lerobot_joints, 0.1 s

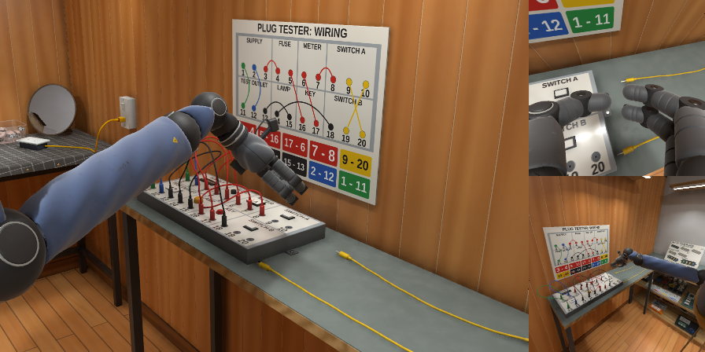R joints 18 23 -36 103 17 -74 122, 863 -192 152, 69 -14 -71, -17 -98 3, 13, tips 0 -19 158, 15 17 160, -15 17 160. Torso joints 929. Base. Camera 244 -1148 546, 47 83 -30, 87 -49 1
{"j1.pos": 17.8, "j2.pos": 23.4, "j3.pos": -35.9, "j4.pos": 103.3, "j5.pos": 16.9, "j6.pos": -73.6, "j7.pos": 121.5, "grip.pos": 9, "thumb_x.pos": 0.0, "thumb_y.pos": -18.9, "thumb_z.pos": 158.5, "index_x.pos": 15.2, "index_y.pos": 16.6, "index_z.pos": 159.7, "middle_x.pos": -15.2, "middle_y.pos": 17.1, "middle_z.pos": 160.3, "t1.pos": 928.6, "forward.pos": 0.0, "left.pos": 0.0, "turn_left.pos": 0.0}

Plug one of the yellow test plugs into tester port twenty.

{"j1.pos": 24.7, "j2.pos": 20.6, "j3.pos": -38.6, "j4.pos": 96.7, "j5.pos": 22.9, "j6.pos": -86.9, "j7.pos": 125.2, "grip.pos": 9, "thumb_x.pos": 0.0, "thumb_y.pos": -19.1, "thumb_z.pos": 158.7, "index_x.pos": 15.2, "index_y.pos": 17.1, "index_z.pos": 159.8, "middle_x.pos": -15.2, "middle_y.pos": 17.1, "middle_z.pos": 160.4, "t1.pos": 929.1, "forward.pos": -0.1, "left.pos": 0.0, "turn_left.pos": 0.0}
